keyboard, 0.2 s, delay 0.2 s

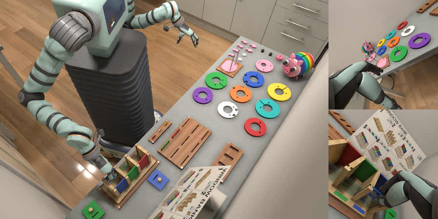R -234 917 334, 3 100 -6, 69 -6 -72, 3, tips 12 29 105, 17 44 106, 4 46 106. L 98 884 1043, 0 100 0, -96 0 28, 81, tips 13 10 103, 18 -89 104, 3 -90 105. Base. Camera 1023, -2 82 57, 100 3 0

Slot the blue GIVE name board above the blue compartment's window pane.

R> z18 thumb 0 -3 -1 index 0 9 0 middle 0 4 -1
